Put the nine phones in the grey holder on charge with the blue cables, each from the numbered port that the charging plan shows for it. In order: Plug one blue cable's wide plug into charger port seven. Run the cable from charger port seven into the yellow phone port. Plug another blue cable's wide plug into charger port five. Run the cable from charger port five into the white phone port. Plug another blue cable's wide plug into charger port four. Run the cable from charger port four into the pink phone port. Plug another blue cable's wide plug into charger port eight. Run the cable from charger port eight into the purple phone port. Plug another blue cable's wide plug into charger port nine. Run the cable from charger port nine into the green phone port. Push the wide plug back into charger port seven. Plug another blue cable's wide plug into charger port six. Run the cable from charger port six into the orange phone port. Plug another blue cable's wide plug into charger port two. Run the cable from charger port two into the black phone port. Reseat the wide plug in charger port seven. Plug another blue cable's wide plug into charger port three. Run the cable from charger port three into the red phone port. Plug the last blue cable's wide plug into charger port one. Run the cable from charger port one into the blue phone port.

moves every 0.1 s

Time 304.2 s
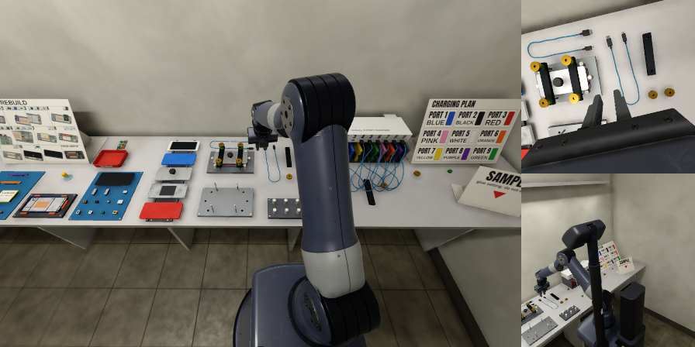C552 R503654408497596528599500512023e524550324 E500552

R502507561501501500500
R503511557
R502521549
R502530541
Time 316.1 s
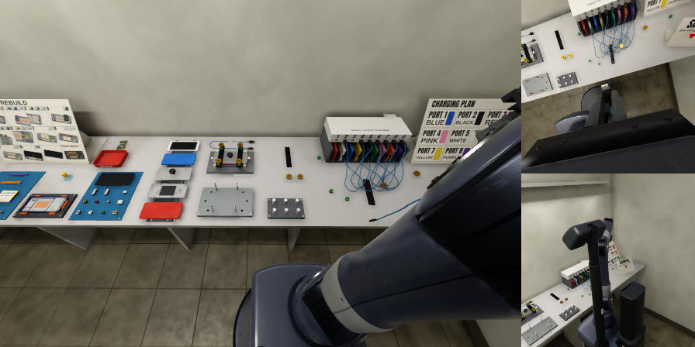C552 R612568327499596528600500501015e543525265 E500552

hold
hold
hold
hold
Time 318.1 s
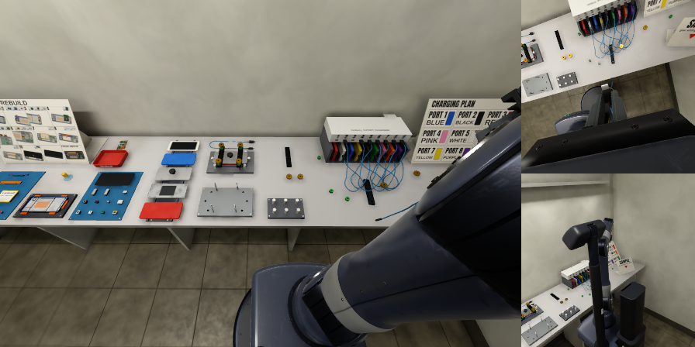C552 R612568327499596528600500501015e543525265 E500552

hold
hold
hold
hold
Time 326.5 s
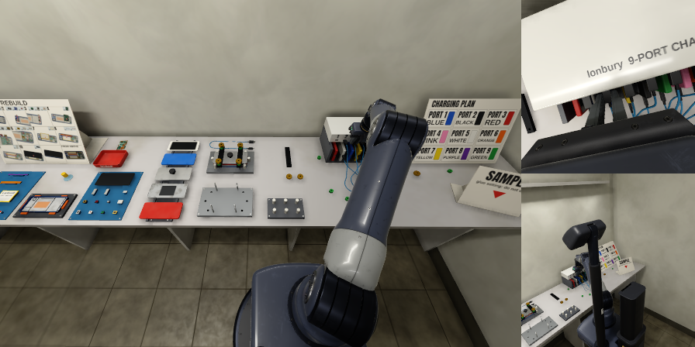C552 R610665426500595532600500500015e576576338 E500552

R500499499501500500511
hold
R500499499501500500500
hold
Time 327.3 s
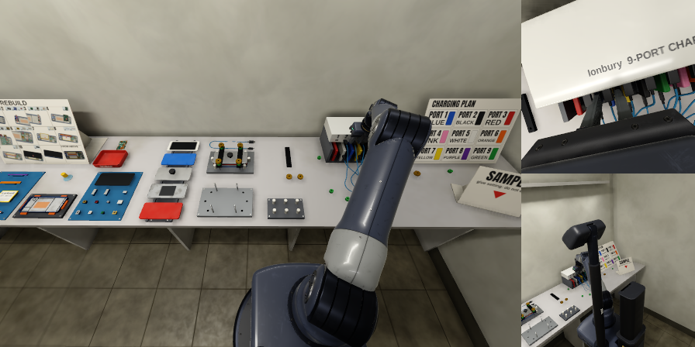C552 R610663425500595533600500500026e576574336 E500552

R500482490
R499480487
R499482486
R500486488
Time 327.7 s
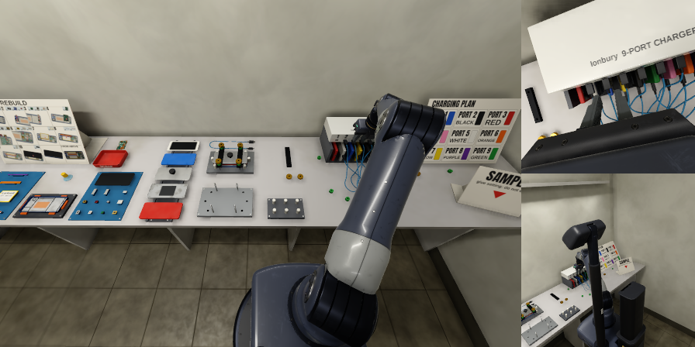C552 R610655420500594533600500500026e575566332 E500552

R500491491
R499495494
hold
hold
hold
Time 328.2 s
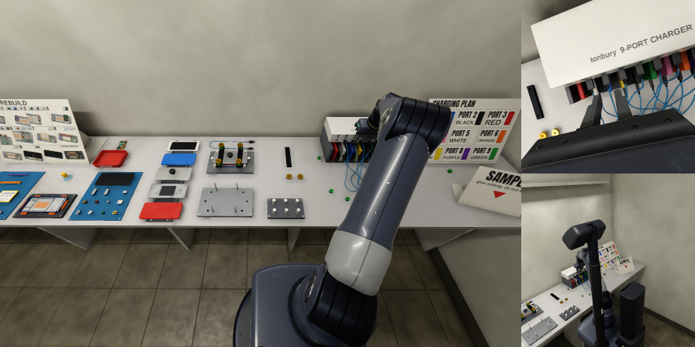C552 R610654418500594533600500500026e575563330 E500552

R501498495499504499518
R503497489498509497500
R505496482496516496500
R506497474493523495500
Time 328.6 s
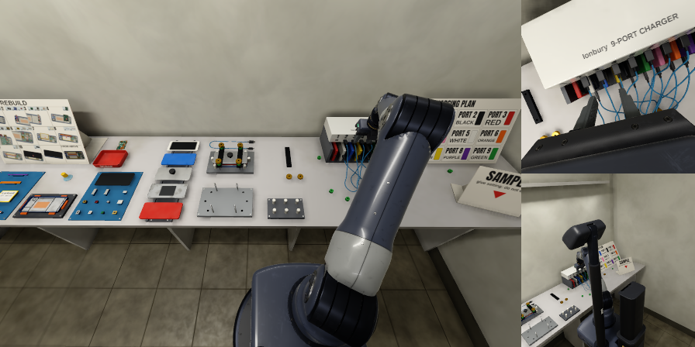C552 R611653414508595529599496486044e573560328 E500552

R509496465490530494500
R511497459487536494500
R512498456485540495500
R512499455484542497500
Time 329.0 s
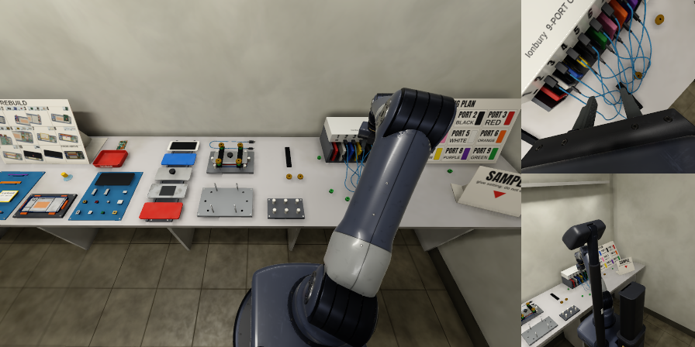C552 R616652398524597502578482441044e570557327 E500552

R512501453484542499500
R511504451485542502500
R510509450486541505500
R509514450488540507500
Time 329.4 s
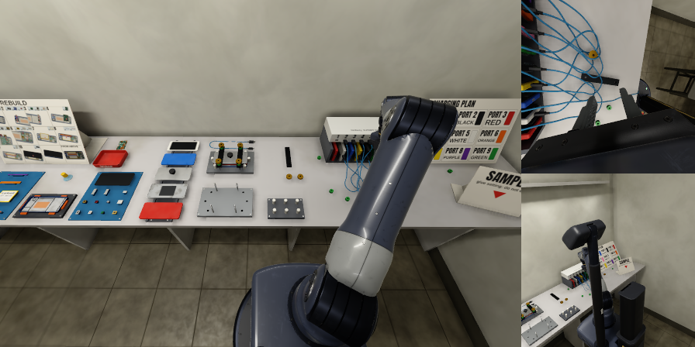C552 R620653380516594471537467413044e577563328 E500552

R507520448490538509500
R505525446493538511500
R504528445495537512500
R504529445497536512500
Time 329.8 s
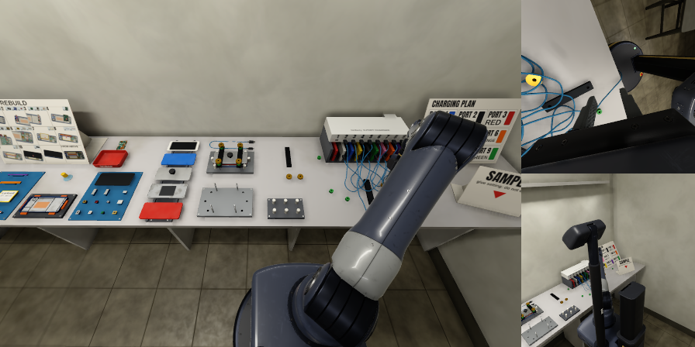C552 R623663357481589459489457410044e591568322 E500552

R504530446499535512500
R503532447500536513500
R500533455503535513500
R498535463506534513500
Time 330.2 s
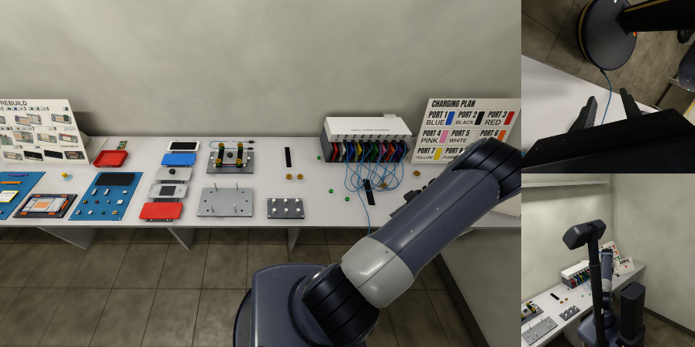C552 R624679332443580483449449430044e607572308 E500552

R496537471509532514500
R495537480511528513500
R493534489512523511500
R493529494511518508500
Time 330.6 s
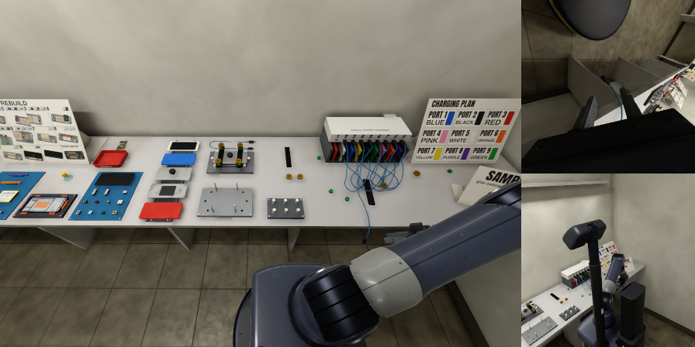C552 R622695323429566523433446449044e621585294 E500552

R494519498508512505500
R496513499506508503500
R498506500503504502500
hold
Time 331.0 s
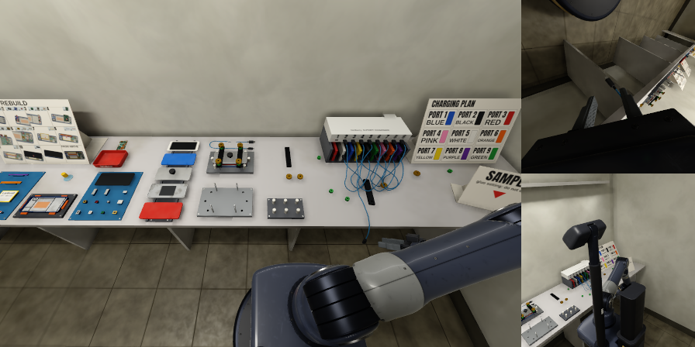C552 R621701323429559538430446453044e625591289 E500552

hold
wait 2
R499500500
R498500500
hold
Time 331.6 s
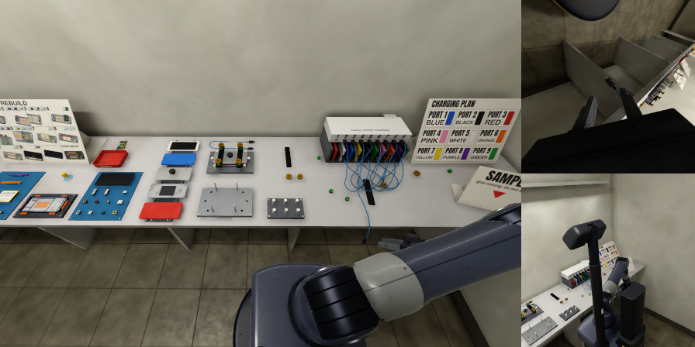C552 R621701323429559538430446453044e625591289 E500552

hold
hold
R497502501504499499484
R494504501510497499500
R491507501518494500500
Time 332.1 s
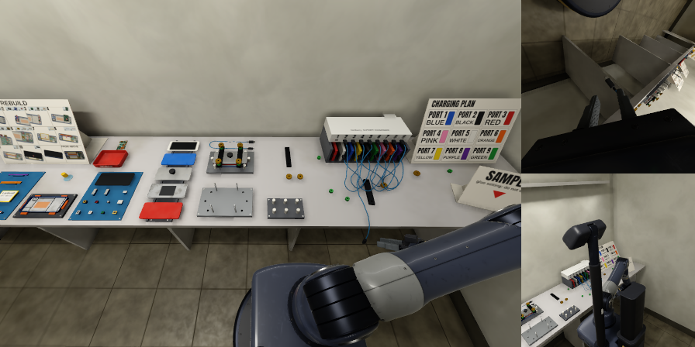C552 R619702323429557541431450448029e625593288 E500552

R488509502524490501500
R486511503527488504500
R487510503526488506500
R490508502519491505500
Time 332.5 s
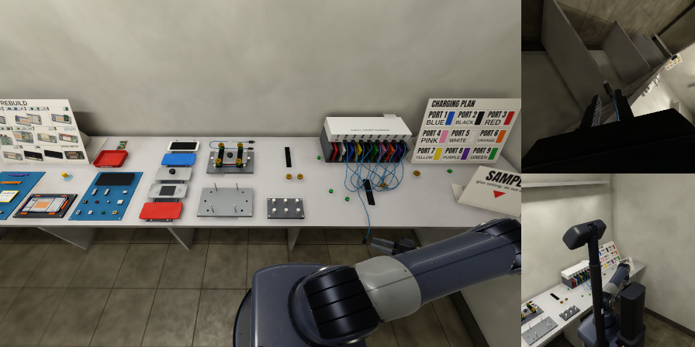C552 R614707324419535546444472422028e628609288 E500552

R493505501512494504500
R496502500506497502500
hold
R499499500500500500500
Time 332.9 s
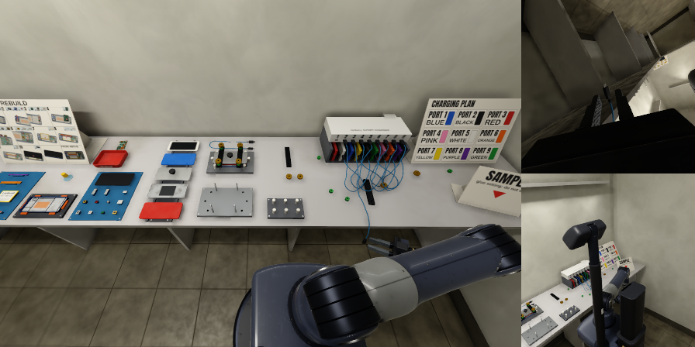C552 R612708324415527545449480416028e629615288 E500552

hold
R499500500500500500497
R498500502500500501500
R495500504501499502500
R492501505501499502500
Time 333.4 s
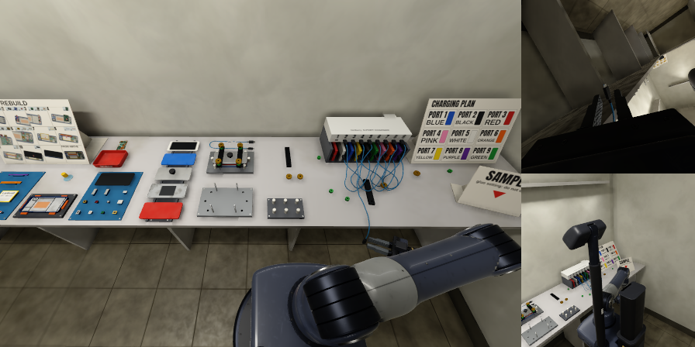C552 R612708325415526545450479416025e628616289 E500552

R490501506
R491501505500500501500
R494501503
R497500501
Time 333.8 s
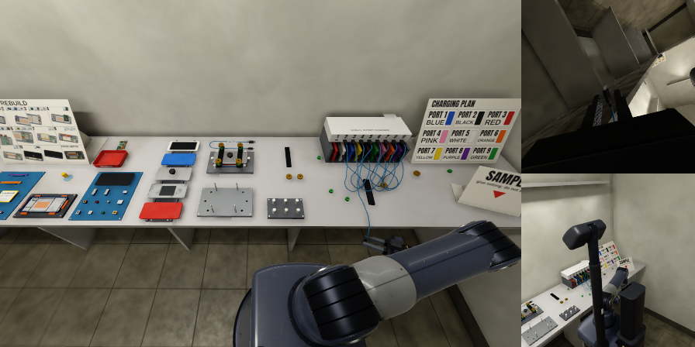C552 R608709327414524544451479416025e628617291 E500552

hold
hold
R499500500500500500475
hold
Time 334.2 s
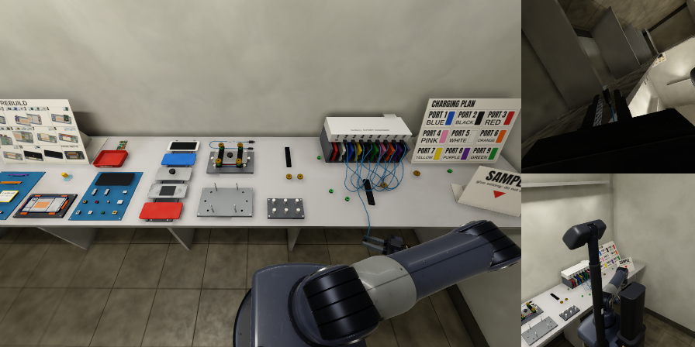C552 R608709327414524545451479416024e628616291 E500552

hold
hold
hold
hold
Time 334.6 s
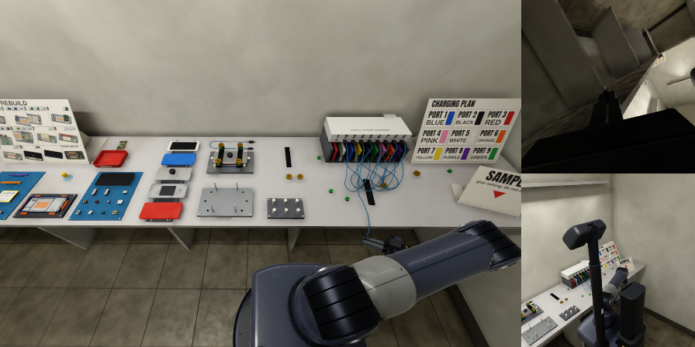C552 R608709327414524545451479416006e628616291 E500552

hold
hold
R500498499500503499500
R500496499498507497500
R499491498493508495500
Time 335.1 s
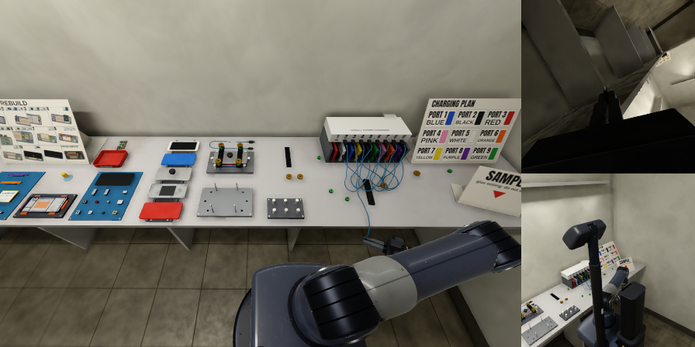C552 R608708327417526549446479419006e628614290 E500552

R499484498488508493500
R499475498481506491500
R499468498475502490500
R500461500470494488500
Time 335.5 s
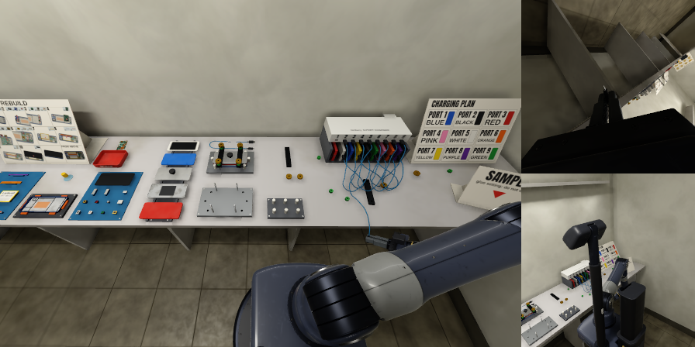C552 R608698326426550545436466432006e623589291 E500552

R501458502468486487500
R502458507472479484500
R504460511476473480500
R507465514484470477500
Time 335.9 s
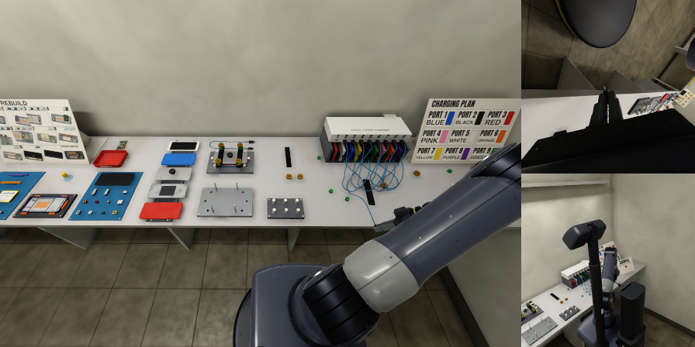C552 R609682328434575504443453433006e605566304 E500552

R510469518491468475500
R510471522497466473500
R509474525502465473500
R506477528506464476500
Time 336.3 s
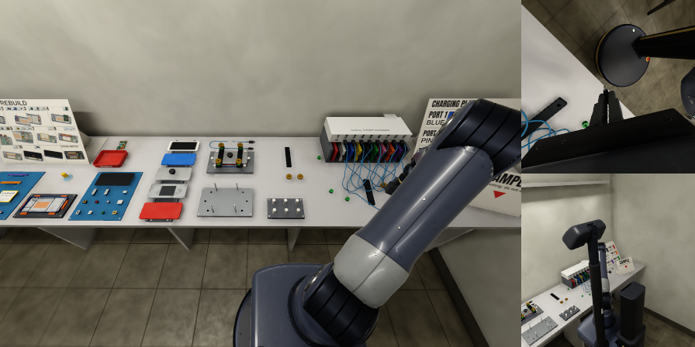C552 R614668338482594471469466411006e584552312 E500552

R503480532509462480500
R499483536511461486500
R495486539512459491500
R491490541512457496500
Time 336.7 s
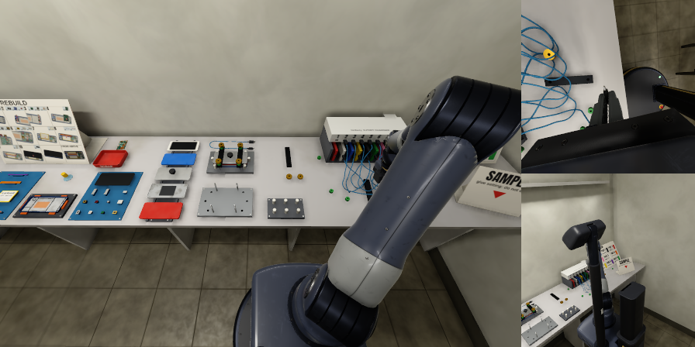C552 R614660354518598487520484403006e571544310 E500552

R488493543510456500500
R487495544508457502500
R485498546507456504500
R482501548504457504500
